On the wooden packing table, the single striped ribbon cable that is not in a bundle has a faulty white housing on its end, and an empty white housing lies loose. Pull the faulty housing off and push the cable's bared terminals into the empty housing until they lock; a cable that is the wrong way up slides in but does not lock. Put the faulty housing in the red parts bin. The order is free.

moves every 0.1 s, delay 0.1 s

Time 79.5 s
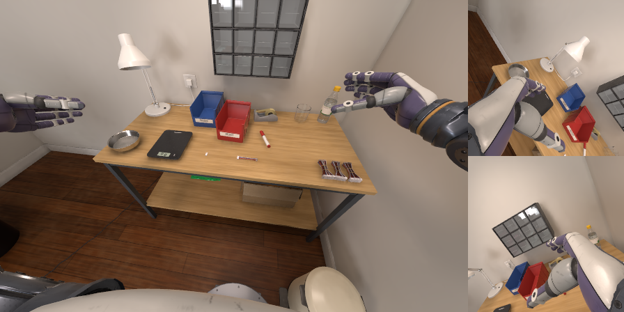C546 R564537341425530559554476581096t515488623i521606624m504606625r487607622l472604602e633587253 L408544342570533564571471436096t515512623i521394624m504394625r487393622l472396602e374595261 E508546

hold
R500503500 L500503500
R500510500e500509499 L500510500e500510500
R500518500e500518500 L500518500e500518500
R500524500e500524500 L500524500e500524500
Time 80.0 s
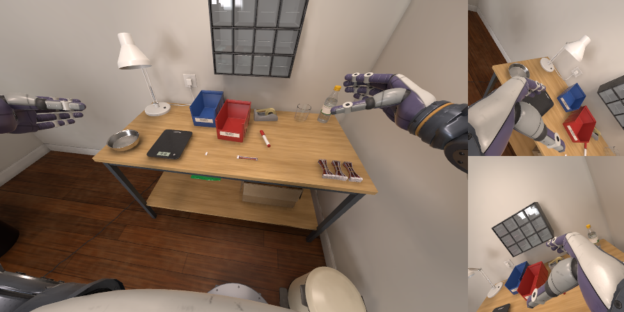C546 R564538341425530559554476581096t515488623i521606624m504606625r487607622l472604602e633586253 L408545342570533564572471436096t515512623i521394624m504394625r487393622l472396602e374595261 E508546

R500524501e500524500 L500524500e500524500
R500521500e500522501 L500521500e499521501
R500514500e500516502 L500514500e498514501
hold
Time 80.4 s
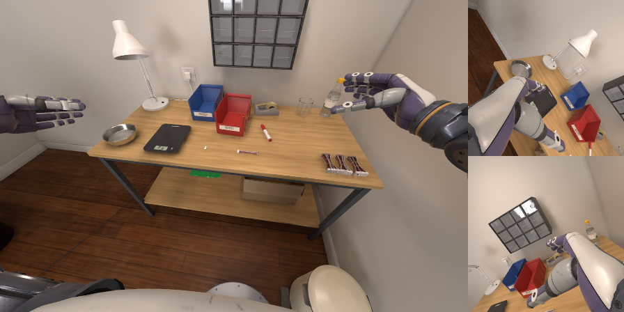C546 R564538341425530559554476581096t515488623i521606624m504606625r487607622l472604602e633587253 L408545342570533564572471436096t515512623i521394624m504394625r487393622l472396602e374596260 E508546

hold
hold
hold
hold
Rm500499500
